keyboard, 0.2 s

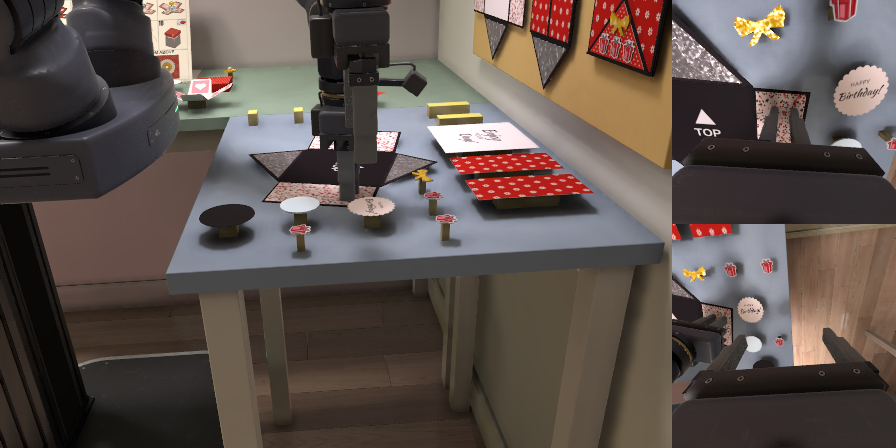R 17 171 578, 0 100 0, 6 0 -100, 110. L 7 300 742, 0 100 0, -24 0 -97, 16. Camera 313, -2 43 90, 100 4 0

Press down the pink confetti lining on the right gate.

L> d1 r5
